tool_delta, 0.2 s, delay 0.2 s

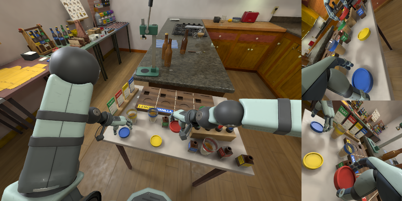R 124 459 286, 0 100 1, -45 -1 89, 56, tips 13 5 104, 20 73 105, 5 73 105, -9 35 49. L -150 541 307, 0 100 0, -89 0 -45, 74, tips 13 4 105, 20 -82 106, 5 -83 105, -9 -34 55. Base. Camera 579, 0 71 70, 100 0 0

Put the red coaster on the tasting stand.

R416561492500500500485t501515499i499491500m500493499r500501498 L499499500500500500501t500500500i500500500r500500500 B500500500
